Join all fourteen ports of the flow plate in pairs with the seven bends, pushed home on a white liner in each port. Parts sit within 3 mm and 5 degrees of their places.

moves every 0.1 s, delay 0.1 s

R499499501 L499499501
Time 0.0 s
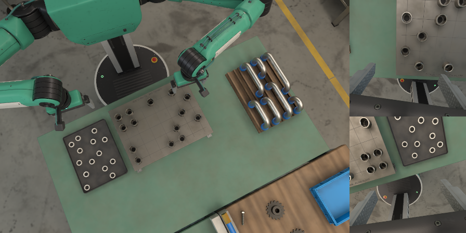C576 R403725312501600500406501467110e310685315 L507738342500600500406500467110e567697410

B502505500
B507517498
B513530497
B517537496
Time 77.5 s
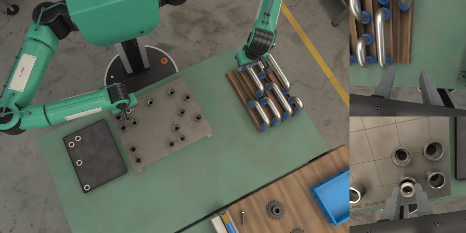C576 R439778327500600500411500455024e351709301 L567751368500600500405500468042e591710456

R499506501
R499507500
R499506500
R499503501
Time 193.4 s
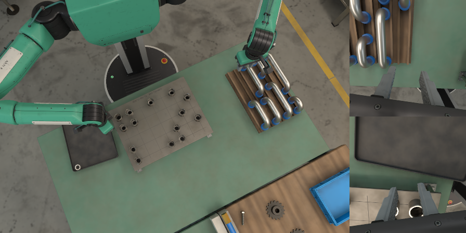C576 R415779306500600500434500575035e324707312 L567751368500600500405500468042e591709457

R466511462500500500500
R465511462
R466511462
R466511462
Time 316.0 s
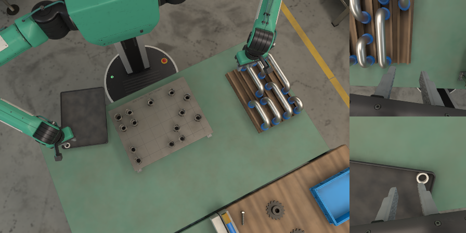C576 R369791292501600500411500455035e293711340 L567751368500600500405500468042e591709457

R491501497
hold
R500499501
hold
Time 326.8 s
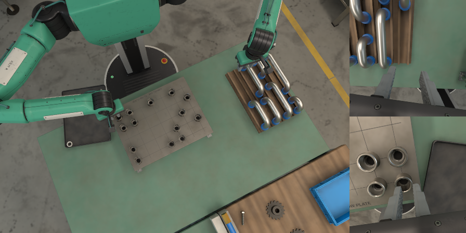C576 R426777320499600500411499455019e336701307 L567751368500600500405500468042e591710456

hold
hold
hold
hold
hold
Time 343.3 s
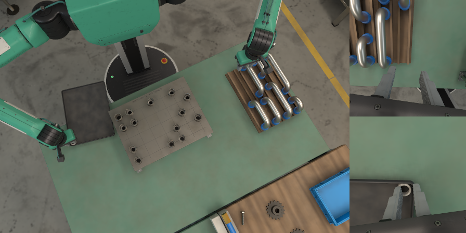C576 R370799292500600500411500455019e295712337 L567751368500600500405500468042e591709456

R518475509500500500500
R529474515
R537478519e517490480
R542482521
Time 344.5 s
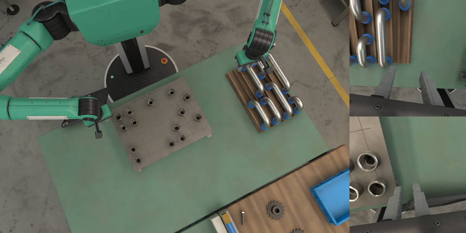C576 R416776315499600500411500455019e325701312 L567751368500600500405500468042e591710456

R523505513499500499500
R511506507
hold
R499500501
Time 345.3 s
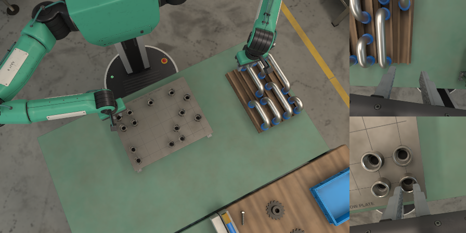C576 R427778321500600500411500455019e338701306 L567751368500600500405500468042e591710457

hold
hold
hold
hold
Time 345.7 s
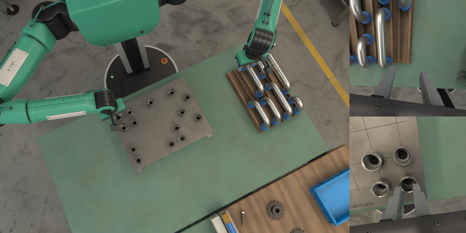C576 R427778321500600500411500455019e338701306 L567751368500600500405500468042e591710457

hold
hold
R492496500501500501540
R482491499502501501540
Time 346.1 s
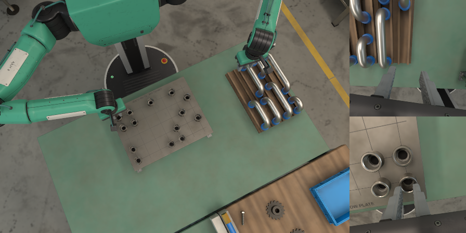C576 R427778321500600500411500455019e338701306 L567751368500600500405500468042e591710457

R469485498502503501540
R457480498503504502520
R450481497504505502500e454496528
R447485498505505502500e452498533
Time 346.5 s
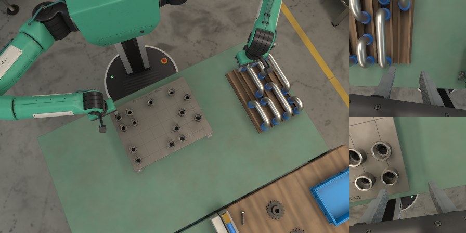C576 R415772319498600503409499459070e325700312 L567751368500600500405500468042e591710457

R446491498505505503500e454503535
R445494499504505503500
R445496499504504503500
R445497499504504503500
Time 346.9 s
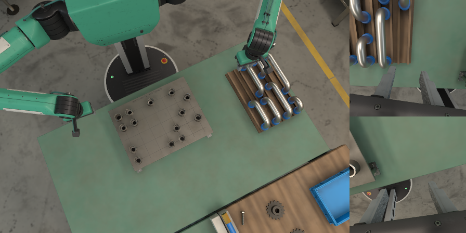C576 R392767318496599510406499466070e303701328 L567751368500600500405500468042e591709457

R444497499504505503500
R444497500504505503500
R444498501505505504500
R445498502505505504500
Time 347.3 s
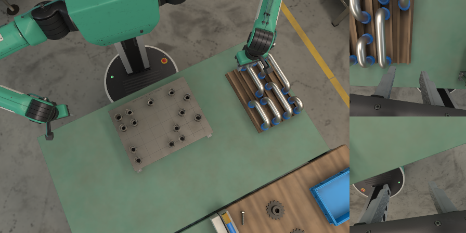C576 R368766317493598516404498472070e288708348 L567751368500600500405500468042e591709457

R446498506504505503500
R446499512504505503500
R448500520504505503500e487517546
R451501525504505503500e489519547
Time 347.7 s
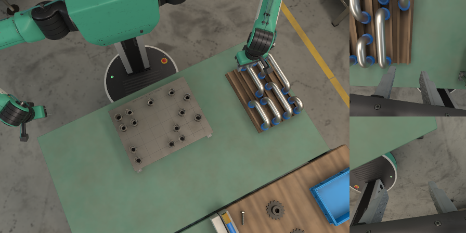C576 R344766319491597524402496479070e279714367 L567751368500600500405500468042e591709456

R453502530504504503500e492514548
R455502532505504504500e493502548
R456502533505505504500e496491546
R459502530504504503500e498483543
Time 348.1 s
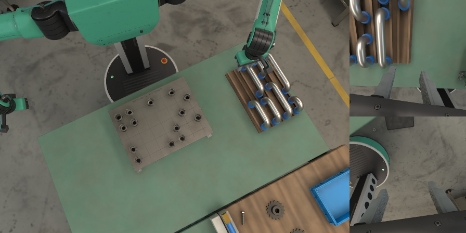C576 R324767331489595530401493486070e274719390 L567750368500600500405500468042e591709456

R469501523503503502500e499481532
R480500515502502502500e500485519
R491500507e500492508
R497499502e501495502
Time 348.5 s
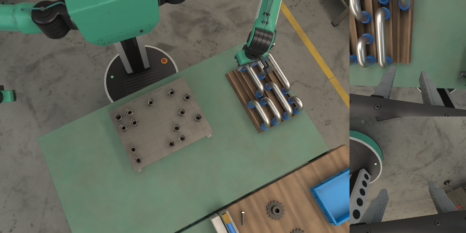C576 R310767341488593535401491491070e274713405 L567750368500600500405500468042e591709456

Re500498499
hold
hold
B494494499
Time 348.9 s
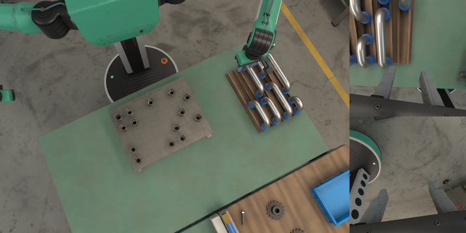C576 R309767342488593535401490491070e274711405 L567751368500600500405500468042e591709456

R500500501 B485484496
B475474493
B467466491
B462461490
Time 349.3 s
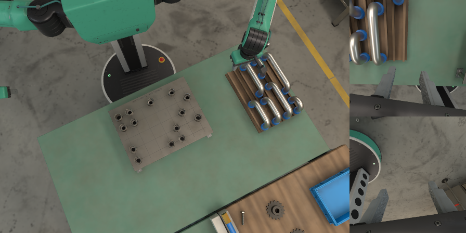C576 R301767346487593536401490492070e266711411 L559751370499600500405499469042e583709458

B461459489
B462460489
B467466491
B475474493
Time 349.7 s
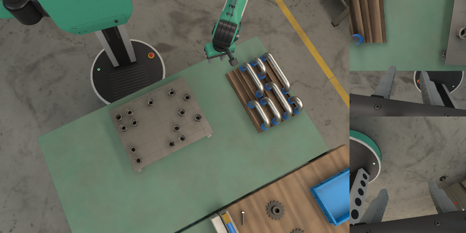C576 R275768362489593536401490495070e243711426 L534750377500600500404500472042e562709464

B485484495
B494492498
B498492498
B498483495
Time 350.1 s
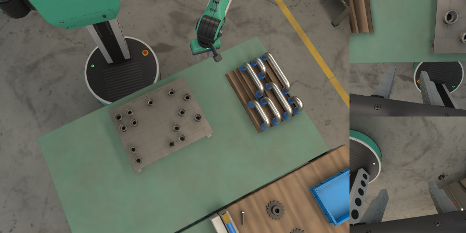C576 R264768369490593536401491497070e233711433 L523750380500600500404500473042e552709466

B497472491
B495462488
B493453486
B492446484
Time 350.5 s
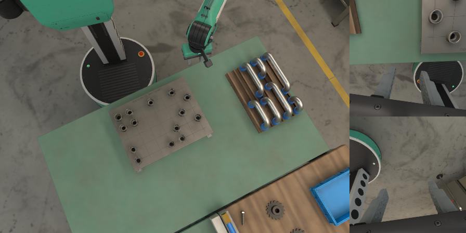C576 R252767370490593536401490499070e221711436 L511751374500600500403500476042e541709460

B491440482
B491437480
B490435480
B490435480
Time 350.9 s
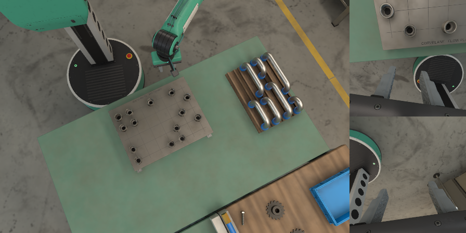C576 R221767375492593537401490504070e195711442 L480751365500600500402500481042e516709449

B491437480
B492441481
B492446484
B493454486
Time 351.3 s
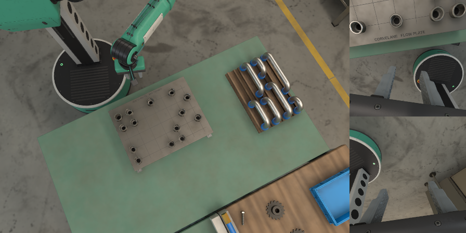C576 R188768382495593537401490510070e167711451 L446750357500600500401500487042e487709439

B495463488
B496472491
B497483495
hold
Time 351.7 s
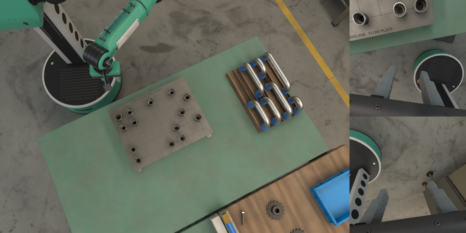C576 R169768387496593537401490514070e150711457 L425750353500600500400500491042e470709433

hold
hold
hold
hold
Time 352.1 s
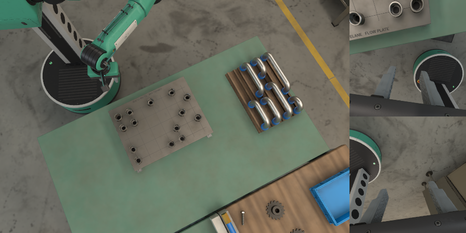C576 R168767388496593537402490514070e148711457 L425751353500600500400500491042e468709433

hold
hold
hold
R507500496499500500472e498496494 L493502503
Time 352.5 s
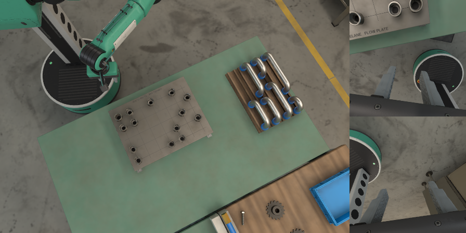C576 R167767388496593537401490514070e148711458 L424750353500600500400500491042e468709433

R514503489498499500500e495489484 L483505506e499497498
R525506478497498499500e492486470 L470509510e499501493
R535508470497498499500e490495460 L459513514
R540509466496497499500 L453515515
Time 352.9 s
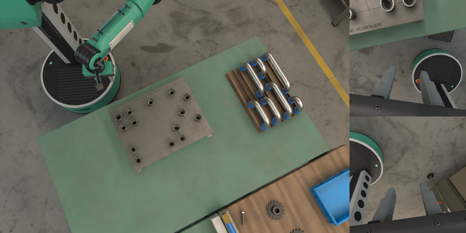C576 R174769382496594535401491513042e146707450 L417753355500600500400500491042e468709431

R541509465495497499500 L451516516
R542509466495498499500 L453520517
R542509466495498499500 L457526516
R543510466495497499500 L465535512
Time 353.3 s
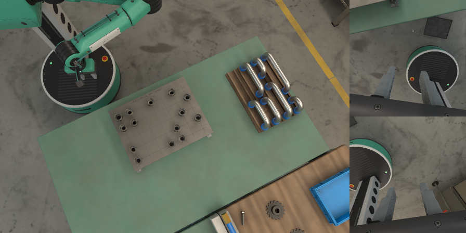C576 R192773367496595529401493510042e144710428 L396761361501600500400501491042e467708420

R543513468495497499500 L475544509
R543518473495497498500 L485550506e496513483
R543524478495497498500 L492552504e495514486
R542530485495497499500 L496552503e495518488
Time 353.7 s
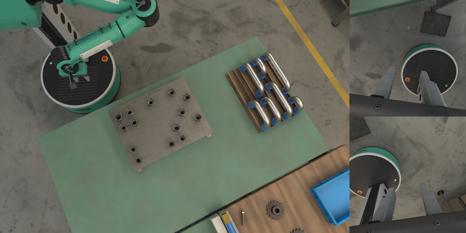C576 R211780353496597523400495506042e146715405 L384780364501600500400501491042e464713409

R541535490495497499500 L496553503e495520488
R540538494495497499500 L496553502e494519486
R538538496495497499500 L497552502
R538539496495497498500 L497553502500501501500
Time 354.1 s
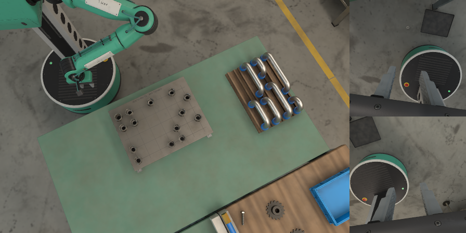C576 R229795348496599516400496501042e153722386 L382803364500600500400500491042e461721403

R538539496495498498500 L496552503
R538539496495498499500e526524467 L496551502
R538539497495497499500 L496548502e489522486
R538538496495497499500 L498536502e491515489
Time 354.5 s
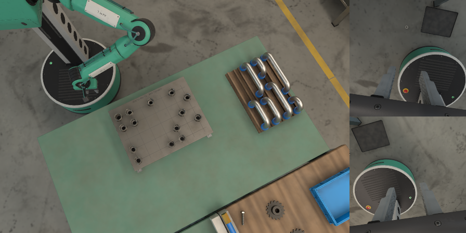C576 R246812346498599510400498498042e163733372 L381827365500600501400500491042e457732398

R538538497496497499500 L499521501
R537537497496497498500 L499509501
R535535497495498498500
R526527497496498499500
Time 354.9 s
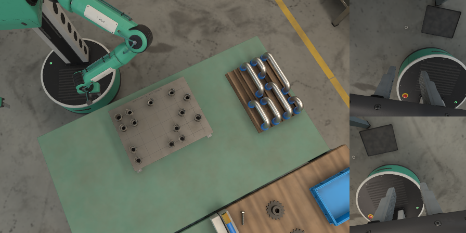C576 R263829344499600504400499493042e177745361 L380838365500600500400500492042e454737394

R516517498
R507507500
R502501501499500500500
hold
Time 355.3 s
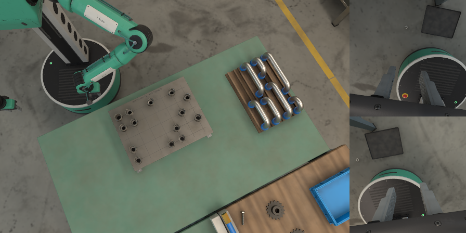C576 R271838343500600501400500492042e185752358 L380838365500600500400500492042e454737394

hold
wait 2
R499499500
R498499500
hold
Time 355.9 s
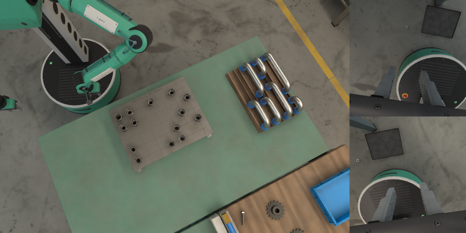C576 R271838343500600500400500492042e185752357 L380838365500600500400500492042e455737394

hold
hold
B496498500
B484494500
B472490499
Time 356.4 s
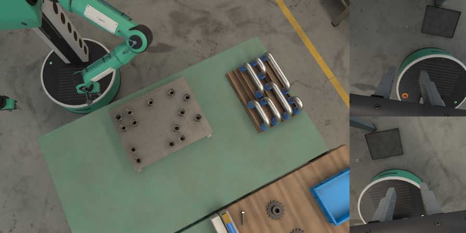C576 R271838343499600500400499492042e184752358 L380838365500600500400500492042e454737395

L498497504 B467488499
B472490500
B485495500
hold
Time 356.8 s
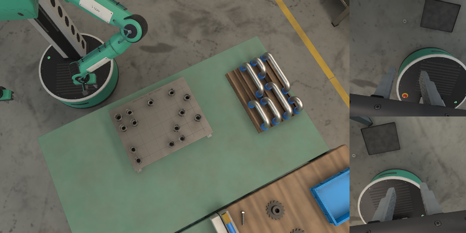C576 R265837357500600499400500492042e179752370 L374837379500600500400500492042e449737407

hold
hold
hold
hold
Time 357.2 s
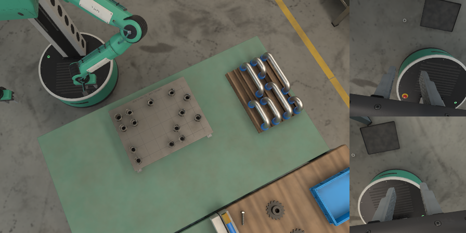C576 R265838355499600500400499492042e179752371 L374839377500600501400500492042e448737407

hold
hold
hold
hold
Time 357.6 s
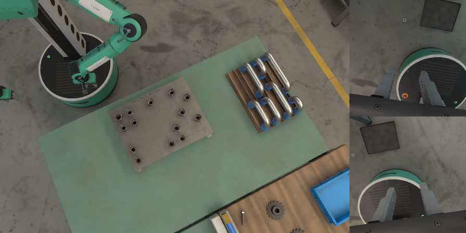C576 R265838356500600500400500492042e178752371 L374838378500600500400500492042e448737407

hold
R499501501 L500501501
R500504501e501504500 L500504501e499505499
R500507501e501508499 L499507501e500508499
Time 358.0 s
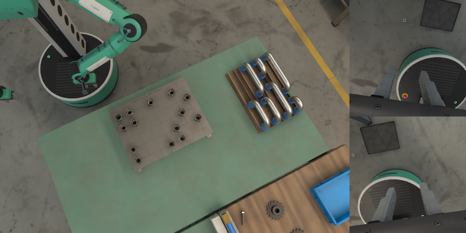C576 R265838356500600500400500492042e178752371 L374838378500600500400500492042e448737407

R500510500e500512499 L499510500e500511499
R499513500e500514500 L500512500e500514499
R499516501e500517500 L500515501e500517500
R500519501e501520500 L500519501e499520499
